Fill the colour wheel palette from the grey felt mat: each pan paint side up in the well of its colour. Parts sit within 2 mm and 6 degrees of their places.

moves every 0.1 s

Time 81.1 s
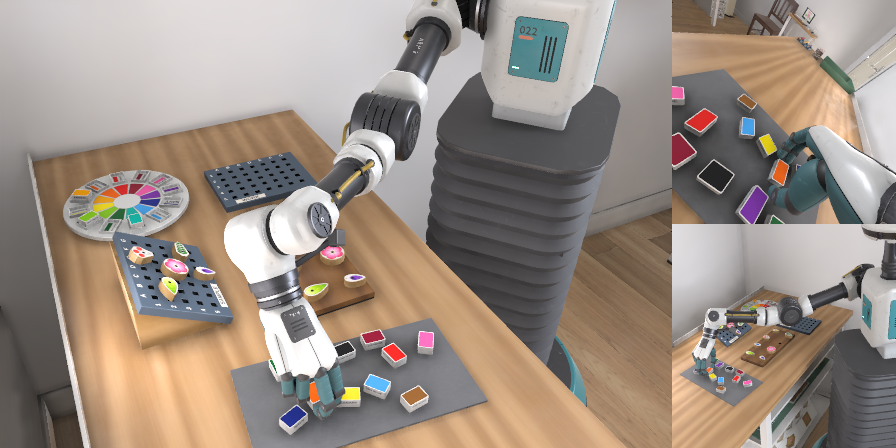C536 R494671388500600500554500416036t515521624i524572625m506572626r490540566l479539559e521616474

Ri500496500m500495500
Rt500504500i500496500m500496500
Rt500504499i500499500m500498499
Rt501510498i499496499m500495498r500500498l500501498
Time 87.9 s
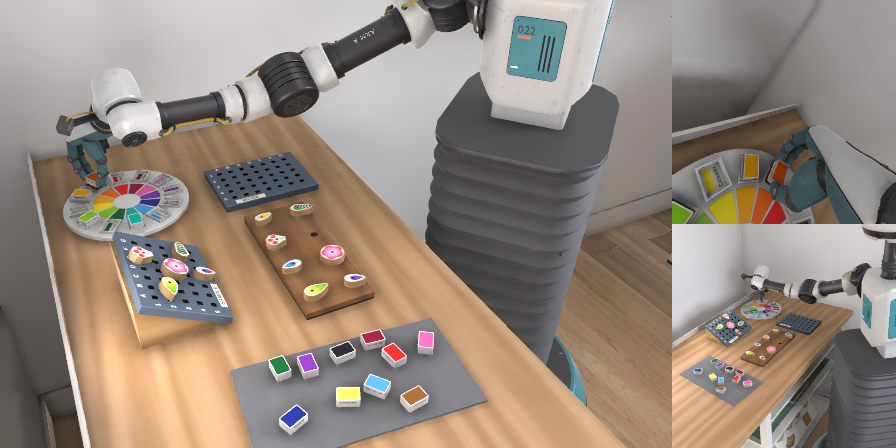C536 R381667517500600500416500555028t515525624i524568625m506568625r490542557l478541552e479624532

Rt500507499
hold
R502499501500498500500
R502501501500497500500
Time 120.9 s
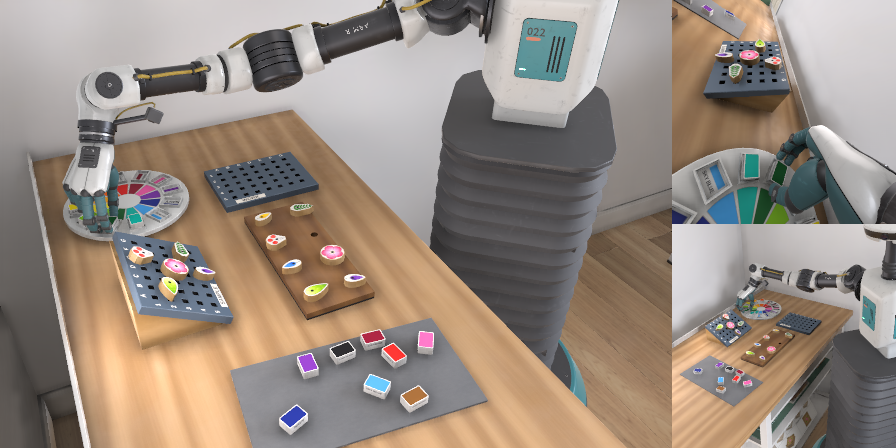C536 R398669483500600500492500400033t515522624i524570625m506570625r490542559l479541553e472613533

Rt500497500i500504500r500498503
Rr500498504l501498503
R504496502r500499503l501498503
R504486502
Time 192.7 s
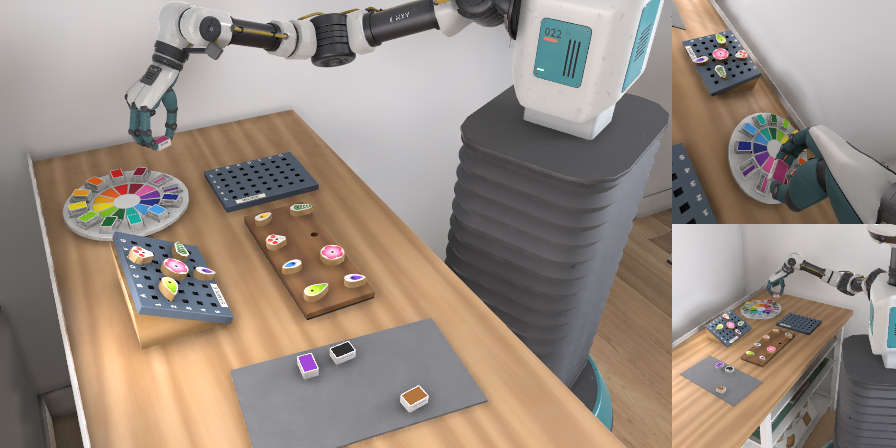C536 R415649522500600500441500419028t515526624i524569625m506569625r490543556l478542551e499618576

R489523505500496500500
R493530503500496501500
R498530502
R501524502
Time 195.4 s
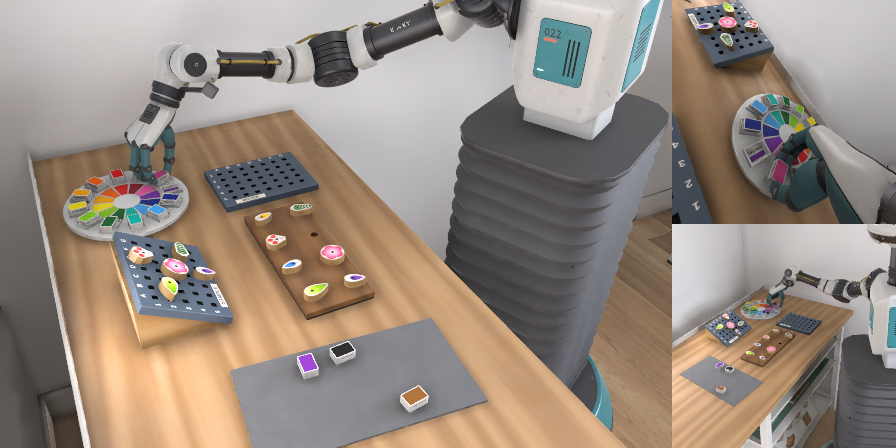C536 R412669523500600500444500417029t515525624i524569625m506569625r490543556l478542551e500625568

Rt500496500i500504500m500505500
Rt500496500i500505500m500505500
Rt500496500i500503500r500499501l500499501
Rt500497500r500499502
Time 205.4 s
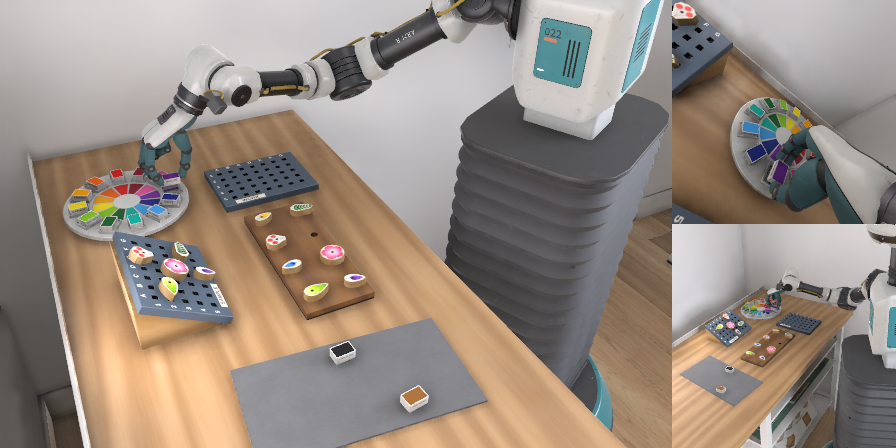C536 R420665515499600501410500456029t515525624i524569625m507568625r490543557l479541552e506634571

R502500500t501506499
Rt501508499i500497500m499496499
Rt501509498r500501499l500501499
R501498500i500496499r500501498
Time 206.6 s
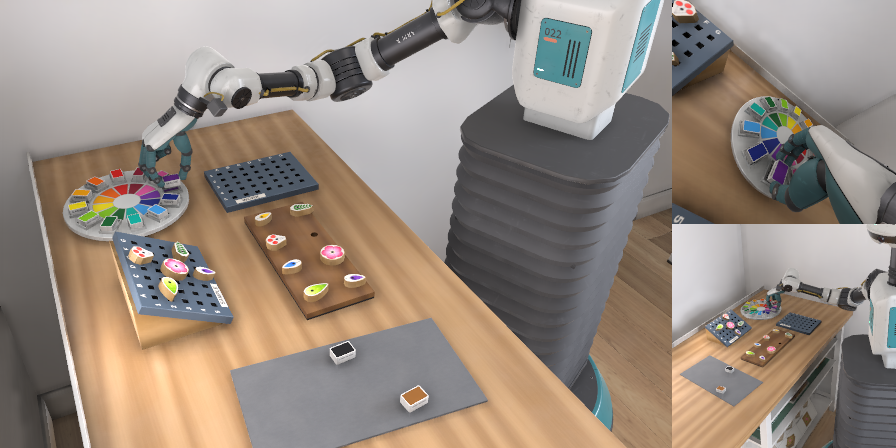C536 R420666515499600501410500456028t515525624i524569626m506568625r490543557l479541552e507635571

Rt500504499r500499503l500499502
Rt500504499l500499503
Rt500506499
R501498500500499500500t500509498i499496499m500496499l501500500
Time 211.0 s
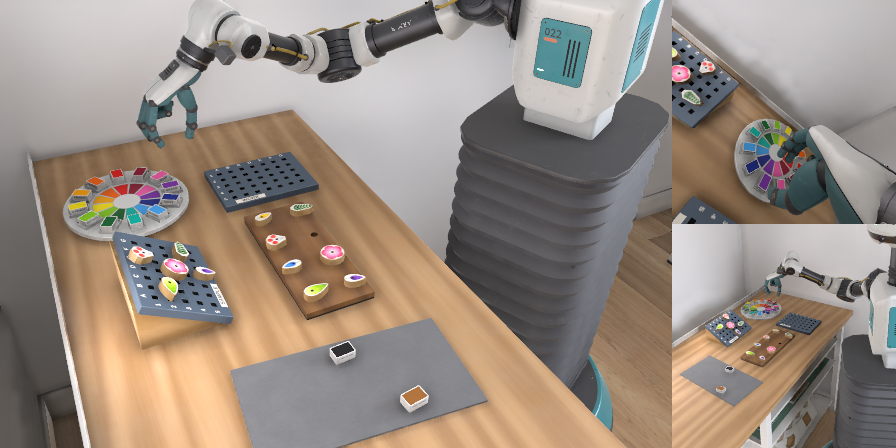C536 R426641511500600500413500451041t515518625i524575625m506575626r490540566l479540560e501626573

done
